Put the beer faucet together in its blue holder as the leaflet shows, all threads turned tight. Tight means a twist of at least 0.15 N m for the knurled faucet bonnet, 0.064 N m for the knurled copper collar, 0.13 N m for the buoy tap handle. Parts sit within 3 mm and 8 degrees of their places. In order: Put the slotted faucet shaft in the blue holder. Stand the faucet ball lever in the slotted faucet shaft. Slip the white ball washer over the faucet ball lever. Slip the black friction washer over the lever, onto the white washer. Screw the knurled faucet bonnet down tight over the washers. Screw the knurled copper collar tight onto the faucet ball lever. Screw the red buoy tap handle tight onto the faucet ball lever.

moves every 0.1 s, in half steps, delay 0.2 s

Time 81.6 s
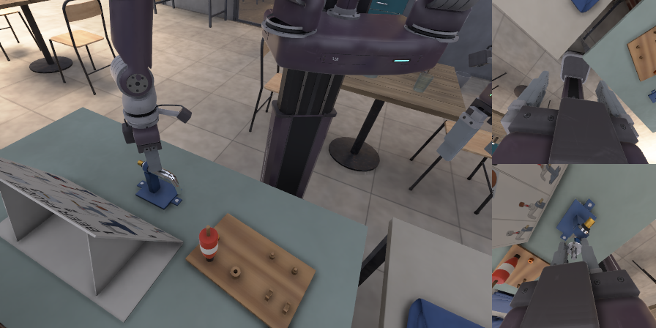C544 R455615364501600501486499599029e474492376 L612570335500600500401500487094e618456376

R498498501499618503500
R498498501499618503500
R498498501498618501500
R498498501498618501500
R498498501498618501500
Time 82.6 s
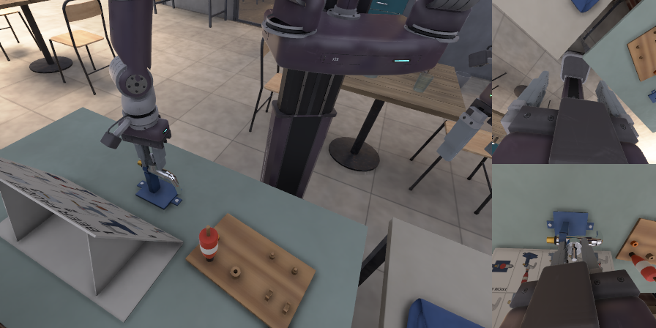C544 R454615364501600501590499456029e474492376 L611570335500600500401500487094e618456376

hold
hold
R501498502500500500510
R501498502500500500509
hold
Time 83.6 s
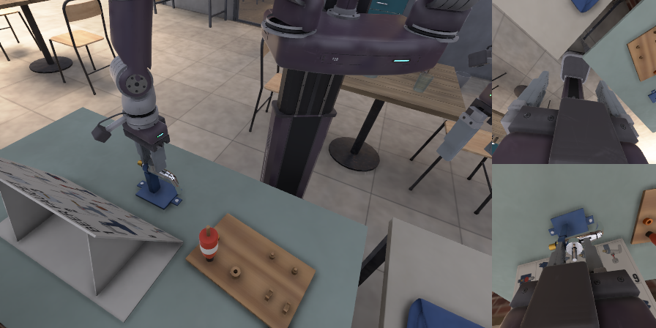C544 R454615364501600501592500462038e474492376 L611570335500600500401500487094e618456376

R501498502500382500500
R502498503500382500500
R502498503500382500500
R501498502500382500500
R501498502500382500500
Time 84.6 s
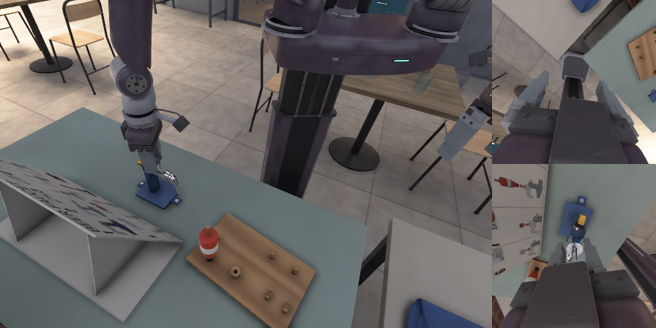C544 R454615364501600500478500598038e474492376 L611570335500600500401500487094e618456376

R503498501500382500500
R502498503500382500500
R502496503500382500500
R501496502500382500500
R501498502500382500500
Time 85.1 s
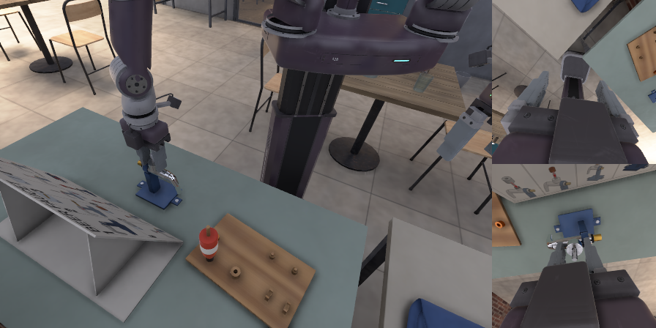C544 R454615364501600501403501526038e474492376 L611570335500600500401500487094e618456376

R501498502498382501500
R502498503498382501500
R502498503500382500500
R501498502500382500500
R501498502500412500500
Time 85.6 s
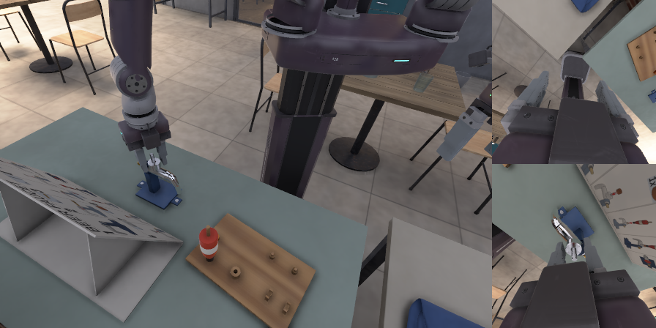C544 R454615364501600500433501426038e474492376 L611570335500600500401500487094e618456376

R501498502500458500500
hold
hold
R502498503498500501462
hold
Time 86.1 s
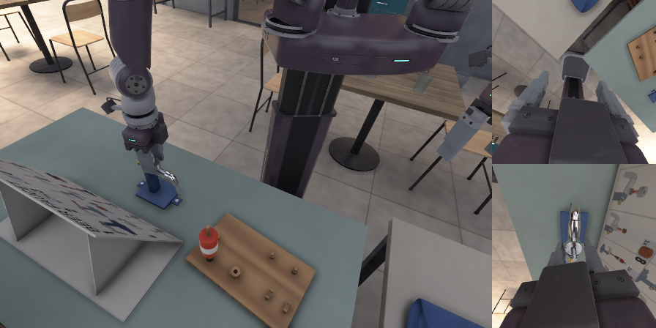C544 R454615364501600501477501403038e474492376 L611570335500600500401500487094e618456376

hold
hold
hold
hold
R501496502500502500500
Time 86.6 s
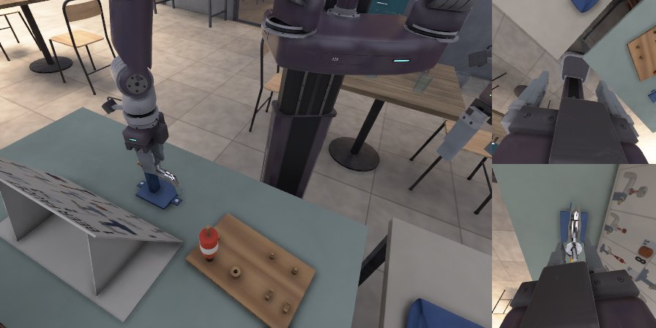C544 R454615364501600500478500403031e474492376 L611570335500600500401500487094e618456376

R501496502500530500500
R500496500500574500500
R500498500500604500500
R500498500500612500500
R500498500501612502500
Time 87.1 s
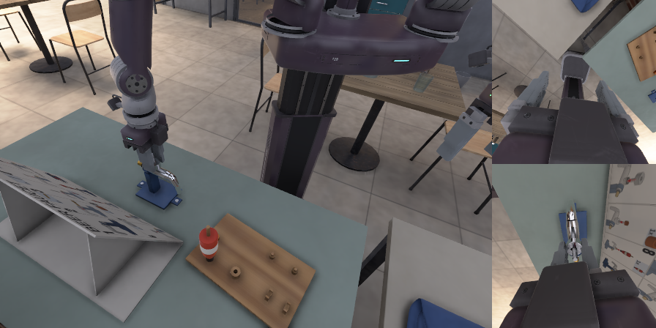C544 R454615364501600500445501416029e474492376 L611570335500600500401500487094e618456376

R500498500501614502500
R500498500500614500500
R500498500498614501500
R500498500498614501500
R500498500498612501500
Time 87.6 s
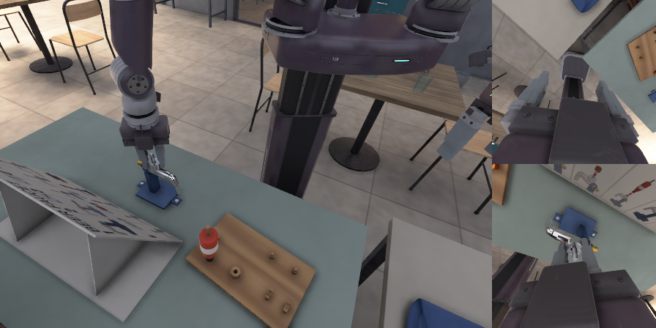C544 R454615364501600501400501505029e474492376 L611570335500600500401500487094e618456376

R500498500498614501500
R500498500498614501500
R500498500498612501500
R500498500500612500500
R500498500500612500500
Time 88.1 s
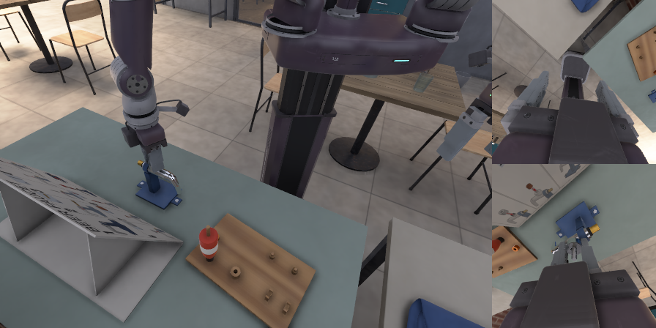C544 R454615364501600501454500589028e474492376 L611570335500600500401500487094e618456376

R498498501499614503500
R498498501499614503500
R498498501501612502500
R498498501500612500500
R498498501500614500500
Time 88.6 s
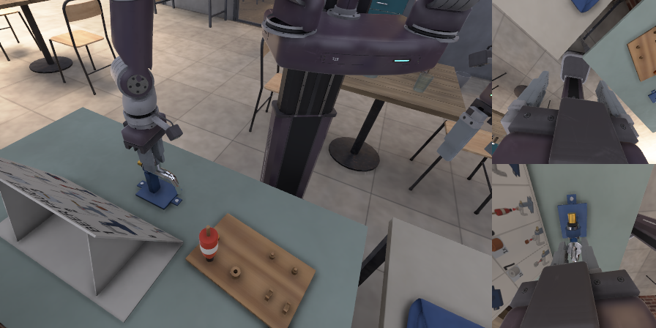C544 R454615364501600501554499584028e474492376 L612570335500600500401500487094e618456376

R498498501498604501500
R500498500499590503500
R501496502501570502500
R501496502500552500500
R501496502498536501500
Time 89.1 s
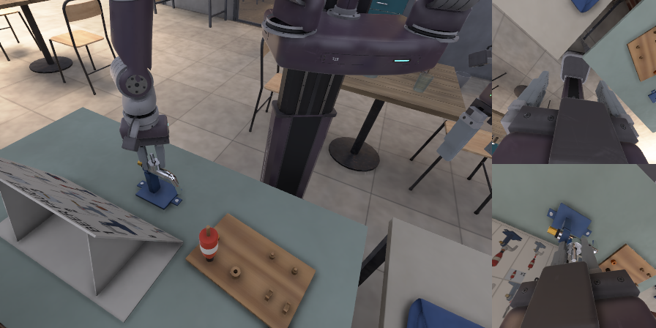C544 R454615364501600501600499508028e474492376 L611570335500600500401500487094e618456376

R501496502498526501500
R501496502500520500500
R501496502500516500500
R501496502500514500500
R501496502500514500500
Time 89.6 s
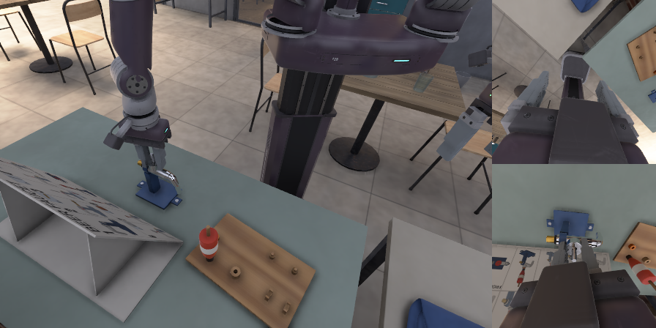C544 R454615364501600501598499479028e474492376 L611570335500600500401500487094e618456376

R501496502500514500500
R501496502500514500500
R501496502500514500500
R501496502500514500500
R501496502500514500500
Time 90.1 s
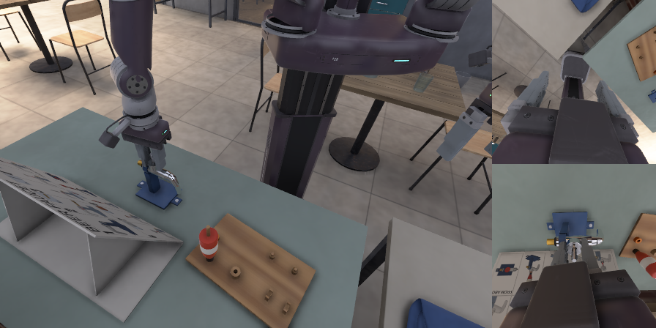C544 R454615364501600501594499467028e474492376 L611570335500600500401500487094e618456376

R501496502498514501500
R501496502498512501500
R501496502500508500500
R501496502500506500500
R501496502500506500500
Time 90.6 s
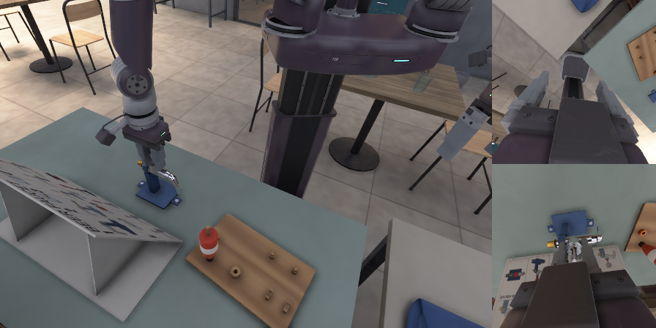C544 R454615364501600500590499456028e474492376 L611570335500600500401500487094e618456376

R501496502500506500500
R501496502500506500500
R501496502498506501500
R501498502500498500500
hold
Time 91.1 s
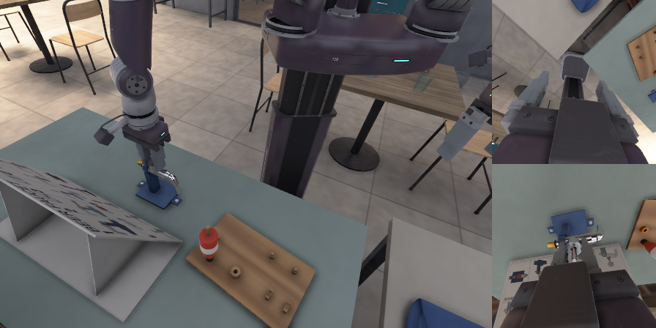C544 R454615364501600501588499453028e474492376 L611570335500600500401500487094e618456376

hold
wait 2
R502498503500502500500
R502498503500504500500
hold
hold
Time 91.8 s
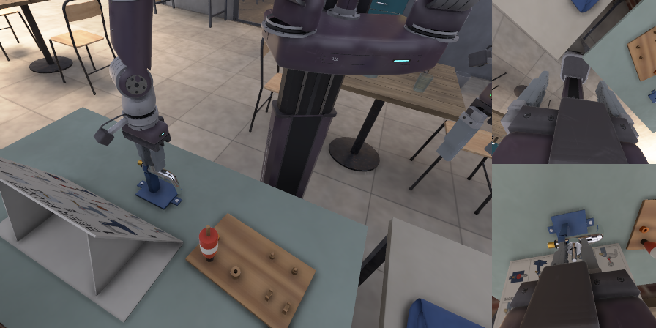C544 R454615364501600501588499453028e474492376 L611570335500600500401500487094e618456376

hold
R501498502500502500513
hold
hold
hold
hold
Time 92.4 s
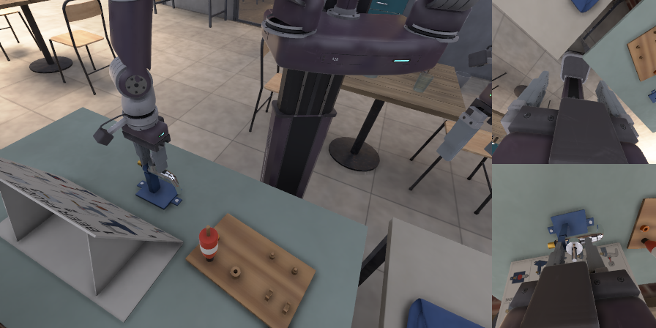C544 R454615364501600501588499452041e474492376 L611570335500600500401500487094e618456376

hold
R502488503
R502474503
R502452503
R506436501
R513434494500492500500
R524446486500484500500
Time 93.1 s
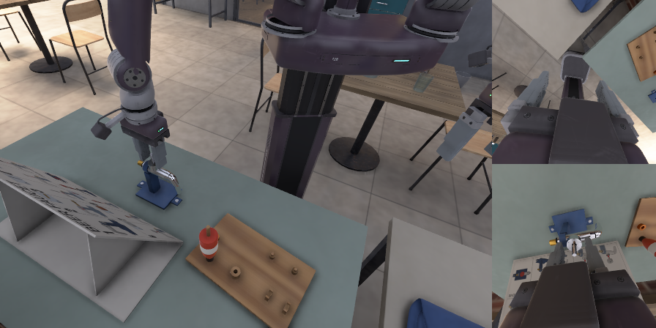C544 R454608364501600501588500452041e477484378 L611570335500600500401500487094e618456376

R540480473500472500500
R553512461500460500500
R564536451499452498500
R570548447499448498500
R573554447500448500500
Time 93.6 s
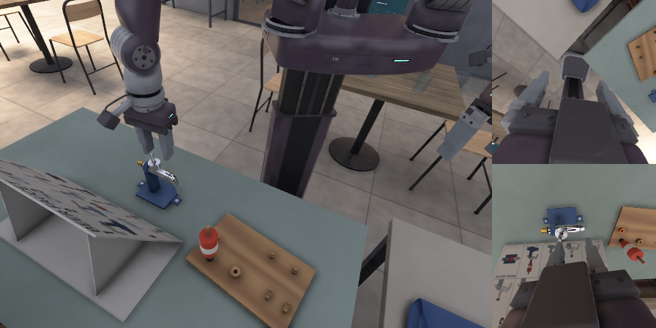C544 R464602357500600501597500474041e484481371 L612570335500600500401500487094e618456376

R575554446498446501500
R575552446497446499500
R574554449497446499500
R568556451497450499500
R561560455499456498500
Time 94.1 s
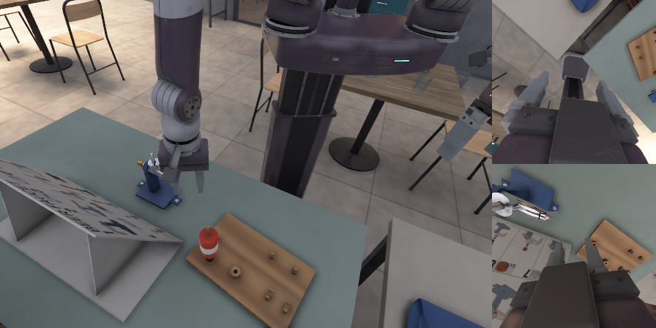C544 R482617342500600501597500523041e495494356 L611570335500600500401500487094e618456376

R545556467497468499500
R530550480497480499500
R516536491498490501500
R507522500
R503508501
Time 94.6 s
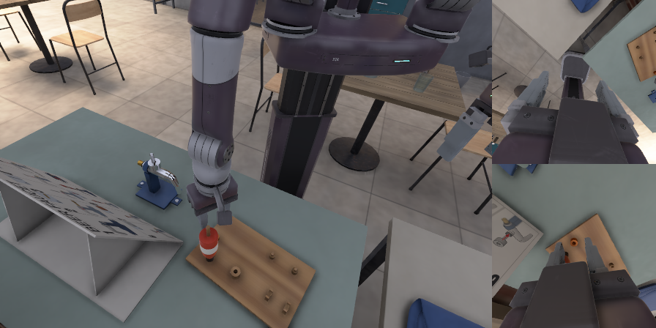C544 R494632333500600501586499551041e502507348 L611570335500600500401500487094e618456376

R501502502
hold
hold
hold
hold
hold
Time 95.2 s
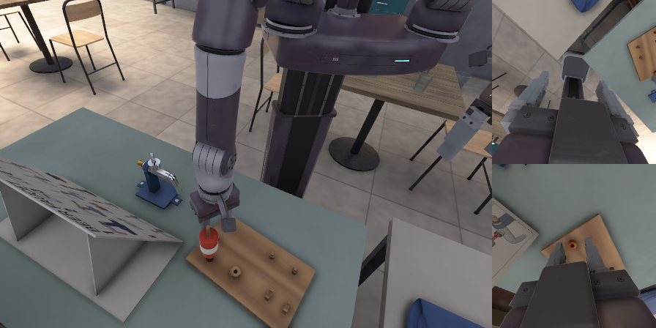C544 R495634333500600501586500552041e502509348 L611570335500600500401500487094e618456376

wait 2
R501498502500502500497
R502500499500514500500
R502500496499528498497
R502502496499536498500
R502504496500538500496
R502504496500538500500
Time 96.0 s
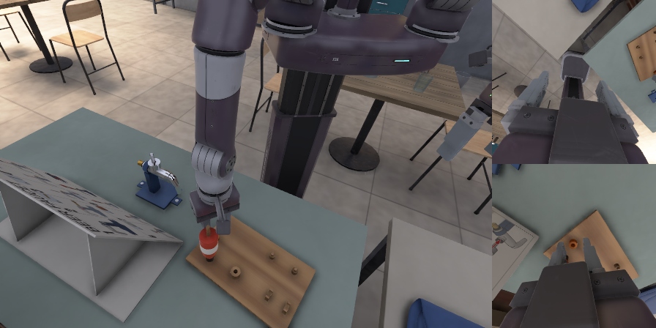C544 R495634332501600500593499536035e502509347 L611570335500600500401500487094e618456376

R503504493500538500497
R501506494500538500500
R502508496500536500500
R502508499500528500500
R502508499500518500500
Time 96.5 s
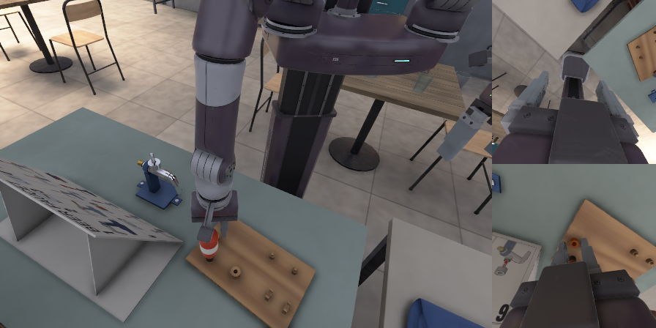C544 R495637330501600501600499502028e502512346 L611570335500600500401500487094e618456376

R500508500
R501510502500502500500
R501508502
R502508503
R502508503498500501500
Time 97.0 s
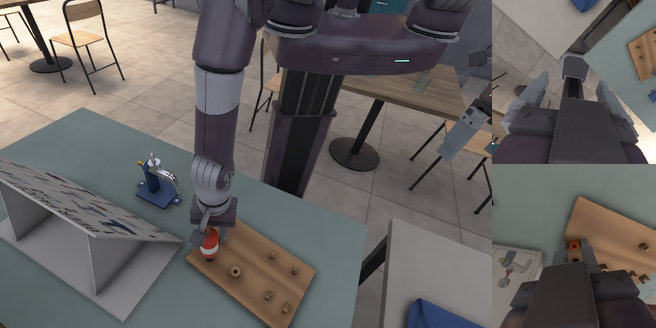C544 R495640329501600501600499493028e502515346 L611570335500600500401500487094e618456376

R501508502
hold
hold
R502498503500500500472
hold
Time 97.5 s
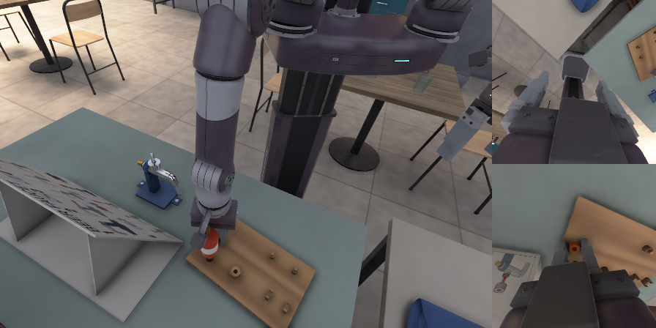C544 R495641329501600501600499493028e502517346 L611570335500600500401500487094e618456376

hold
hold
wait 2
R501488502
R501476502500498500500
R498462504500484500500
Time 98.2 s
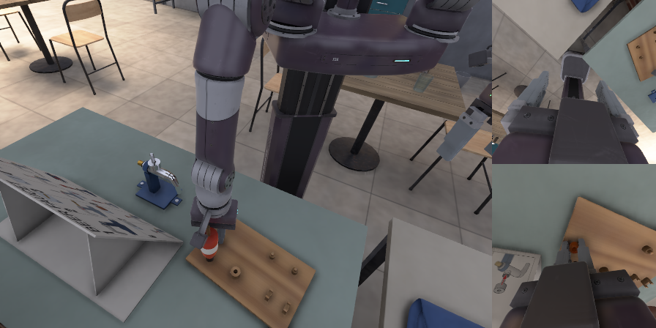C544 R495641330501600501600499493018e502516346 L611570335500600500401500487094e618456376

R493454507500468500500
R486456512500444500500
R481462515500424500500
R476468519500410500500
R475472520500402500500
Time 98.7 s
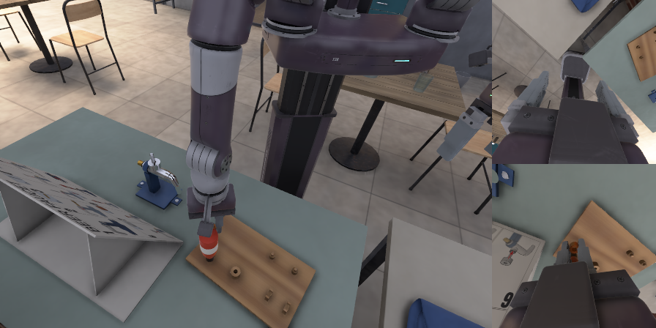C544 R492631331501600500595499532018e500506348 L611570335500600500401500487094e618456376

R475474520500398500500
R475474517500398500500
R475476520501398502500
R475476520501398502500
R475476520500398500500
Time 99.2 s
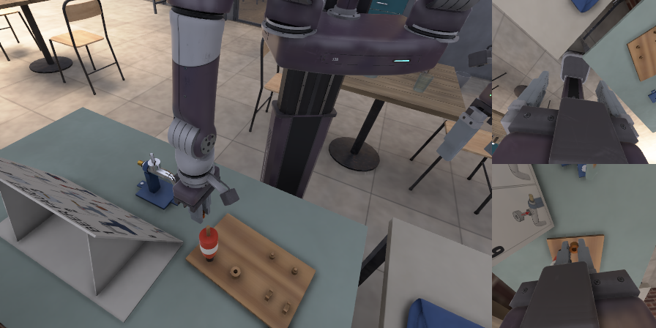C544 R485624336501600501531499595018e495500353 L611570335500600500401500487094e618456376

R475474520500398500500
R475474520500398500500
R475476520500398500500
R475476517500398500500
R476474519500398500500
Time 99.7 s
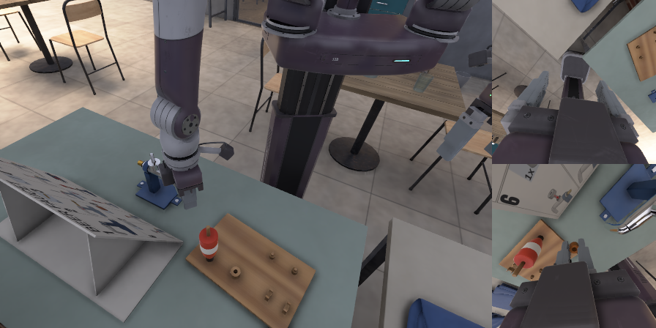C544 R477618341501600500442500581018e491495358 L611570335500600500401500487094e618456376

R475474520500398500500
R475476520500398500500
R474476518498398501500
R475474520498396501500
R475474520499398503500
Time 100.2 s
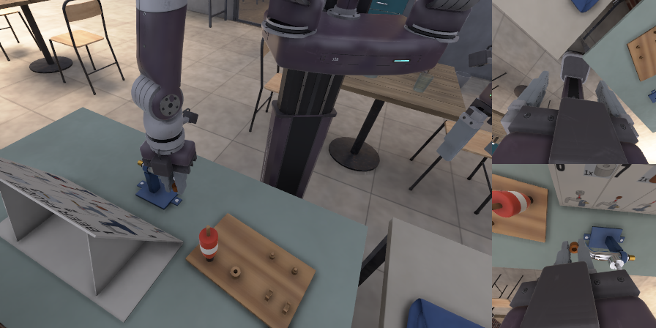C544 R470612345501600500400501501018e487490364 L611570335500600500401500487094e618456376

R475474520501398502500
R476476519500398500500
R475476520500398500500
R475474520498400501500
R475474520500404500500
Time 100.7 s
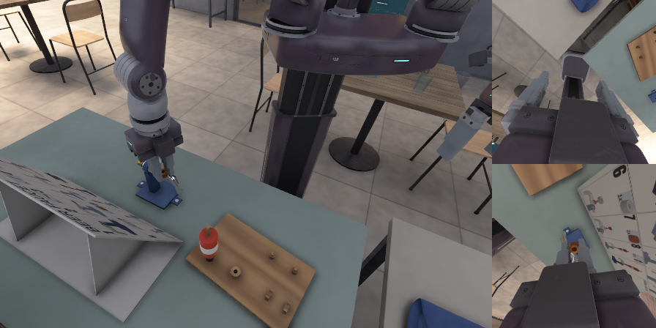C544 R463606350501600500441501419018e484485369 L611570335500600500401500487094e618456376

R475476517500420500500
R478478518500440500500
R483482514498462501500
R490486510499482503500
R496492505501494502500
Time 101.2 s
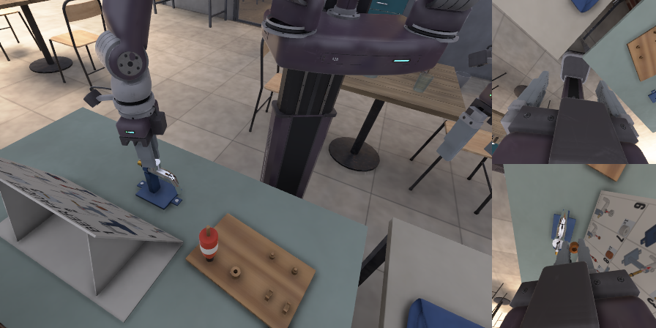C544 R457600354501600500502500400018e482481374 L611570335500600500401500487094e618456376

hold
hold
hold
hold
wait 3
R500500514
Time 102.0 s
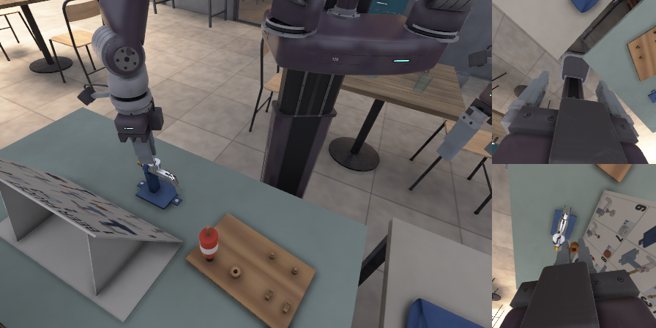C544 R456600354501600501504501400018e482481374 L611570335500600500401500487094e618456376

R496504529
R493510543
R495514549
R497514538
R499512520
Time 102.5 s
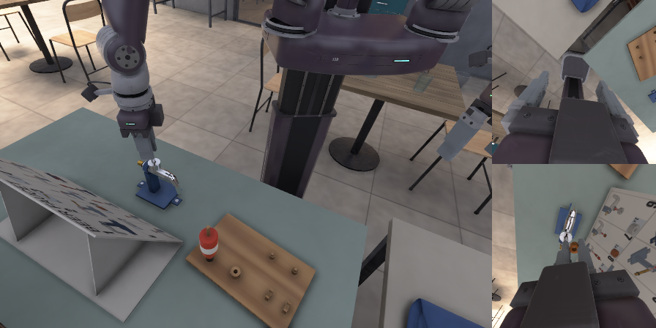C544 R455602362501600500504500400018e479482378 L611570335500600500401500487094e618456376

R500508507
hold
hold
hold
hold
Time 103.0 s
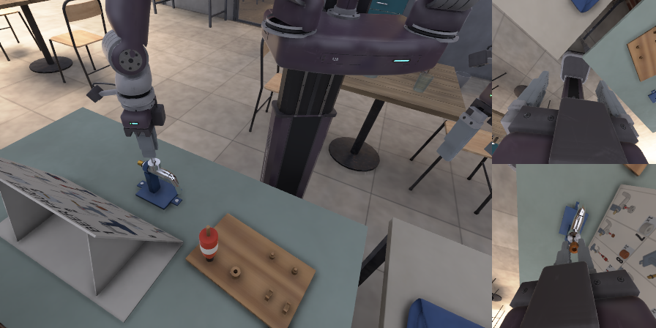C544 R454604364501600501504501400018e478483379 L611570335500600500401500487094e618456376

R502502503
R502506503
R503508501
R503510501
R502510503
R502510503
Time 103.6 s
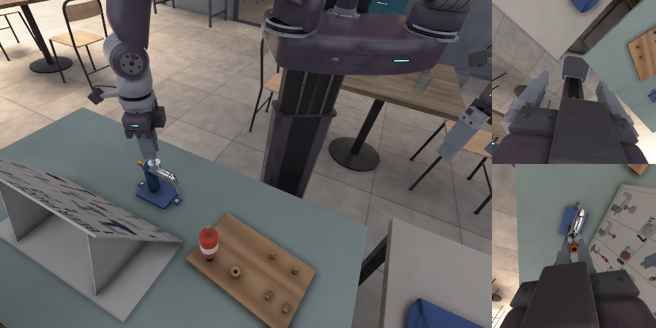C544 R454606364501600501504501400018e478485378 L611570335500600500401500487094e618456376

R502508503
R502508503
R502508503
R501510502
R501510502
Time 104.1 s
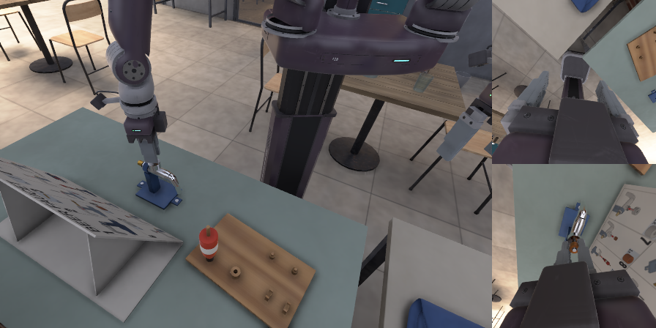C544 R454609364501600501504501400018e477487378 L611570335500600500401500487094e618456376

R501508502
R501498502
hold
R501498502
hold
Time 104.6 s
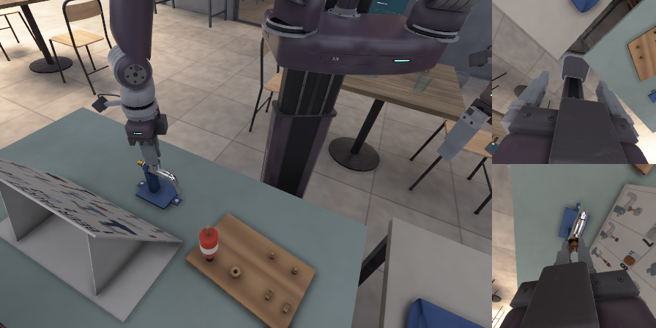C544 R454610364501600501504501400018e476488378 L611570335500600500401500487094e618456376

hold
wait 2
R502500503500508500500
R502500503500548500500
R502500503500590500500
R502500503500610500500
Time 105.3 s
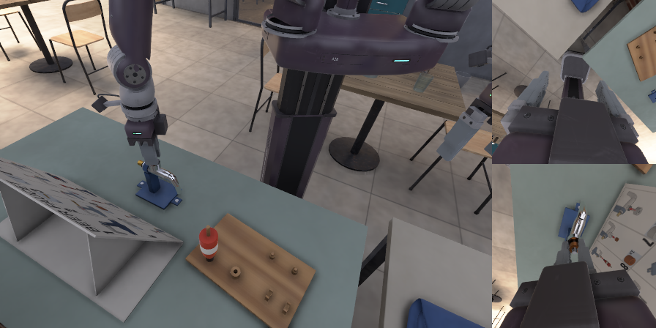C544 R454610364501600501498501400018e476488378 L611570335500600500401500487094e618456376

R502500503500614500500
R502500503500618500500
R502500503500612500500
R502500503500584500500
R502500503499556498500
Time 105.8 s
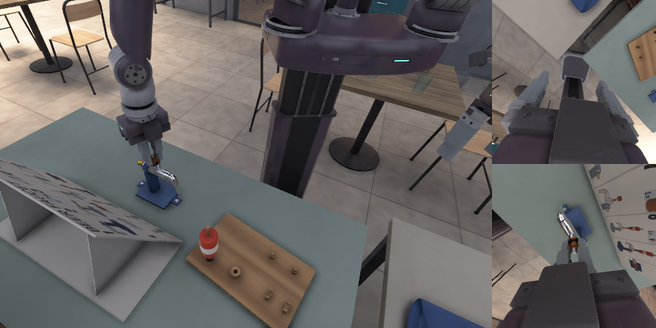C544 R454610364500600500414500448018e476488378 L611570335500600500401500487094e618456376

R502500503501542497500
R502500503502540499500
R502500503500540500500
R502500503500544500500
R502500503500568500500
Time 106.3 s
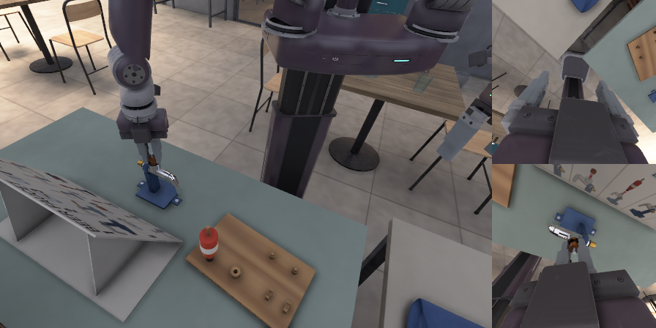C544 R454610364501600500400501495018e476488378 L611570335500600500401500487094e618456376

R502500503500598500500
R502500503500612500500
R502500503502614499500
R502500503501614497500
R504500502500616500500
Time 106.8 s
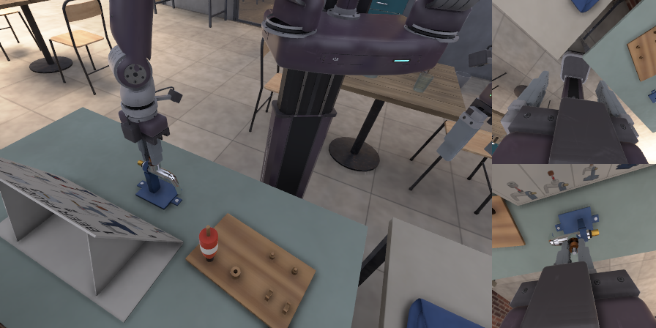C544 R454610364500600500426500567018e476488378 L611570335500600500401500487094e618456376

R504500502500616500500
R504500502500614500500
R502500503500614500500
R502500503500608500500
R502500503499584498500
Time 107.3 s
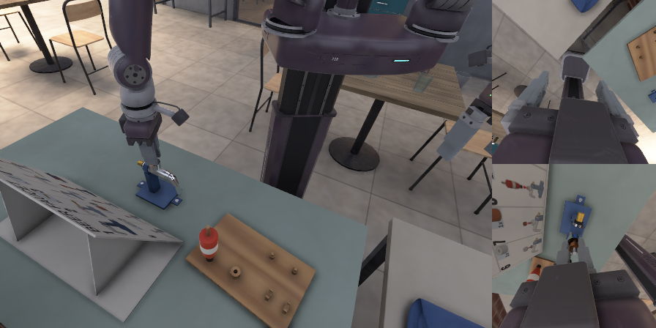C544 R454610364500600501522499598018e476488377 L611570335500600500401500487094e618456376

R502500503500556500500
R502500503500542500500
R502500503500538500500
R502500503500538500500
R502500503500542500500
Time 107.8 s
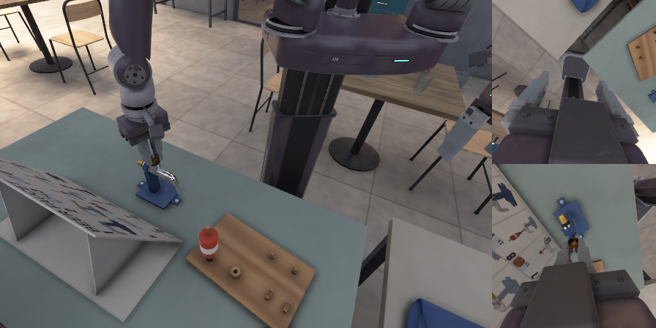C544 R454611364501600500575499566018e476488378 L611570335500600500401500487094e618456376

R502500503500568500500
R502500503500598500500
R501500502500612500500
R501500502502614499500
R501500502502614499500
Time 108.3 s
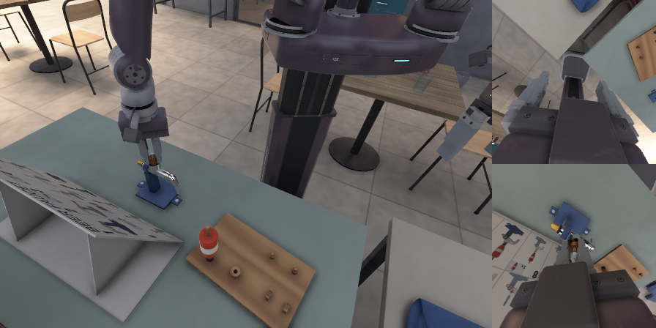C544 R454611364501600500600499507018e476488378 L611570335500600500401500487094e618456376

R502500503500606500500
R502500503500568500500
R502500503500526500500
hold
hold
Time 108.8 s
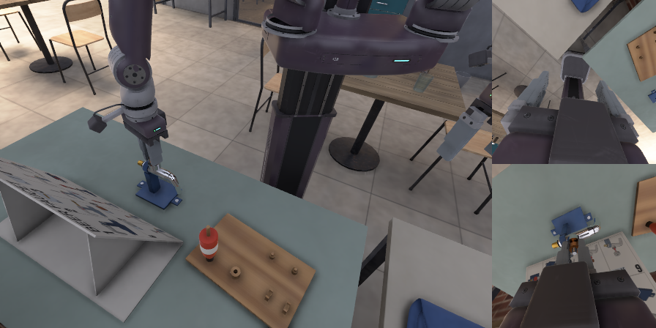C544 R454611364501600500573499432018e476488378 L611570335500600500401500487094e618456376

R501498502500500500500
hold
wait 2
R502498503500500500510
R502498503500500500509
hold
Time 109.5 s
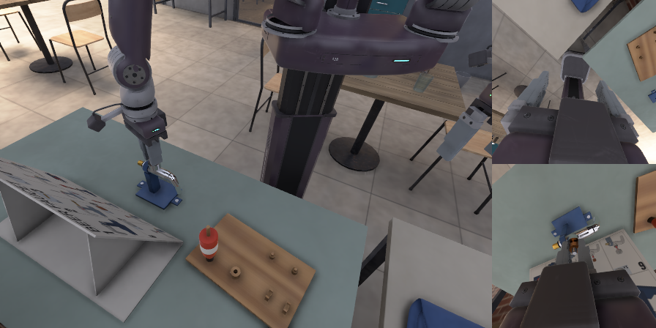C544 R454611364501600500572499431023e476488377 L611570335500600500401500487094e618456376

hold
R501498502498496501500
R501498502498460501500
R501498502500416500500
R501498502500390500500
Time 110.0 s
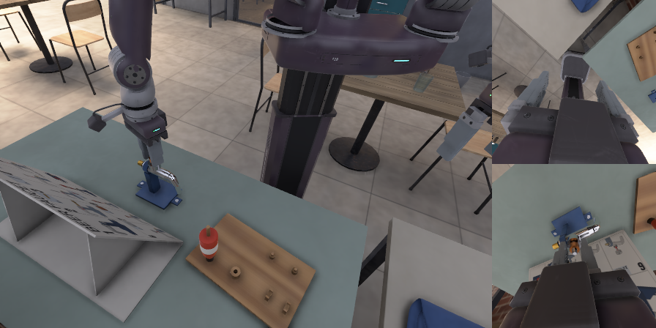C544 R454611364501600500580499439027e476488378 L611570335500600500401500487094e618456376

R501498502500384500500
R502498503498384501500
R502498503498384501500
R502498503500384500500
R501498502500384500500
